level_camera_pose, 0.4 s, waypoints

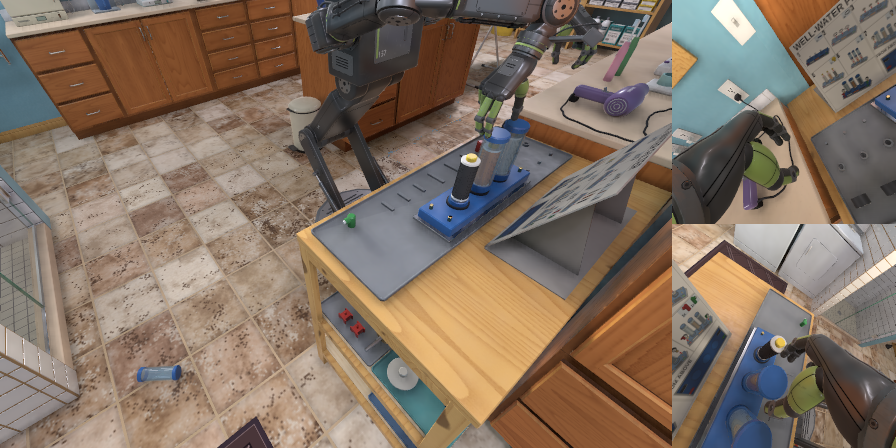R 367 355 678, 17 98 7, -87 18 -47, 73, tips 15 3 125, 24 91 125, 6 91 125, -10 40 66, -21 39 59. L 666 331 992, 2 100 -3, -62 4 79, 41, tips 15 -19 124, 23 -74 126, 6 -75 126, -10 -40 66, -22 -39 60. Base. Camera 1379, -2 70 71, 100 3 0
R592589420517598507413518453073t500500500i500500500m500500500r500500500l500500500 L667583498502600497438504579041t500500500i500500500m500500500r500500500l500500500 B500500500

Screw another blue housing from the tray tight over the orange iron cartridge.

R592589419504598517480517404073t501499500m500501500 L667583498502600496438504579041t500501500i500499500l500500499
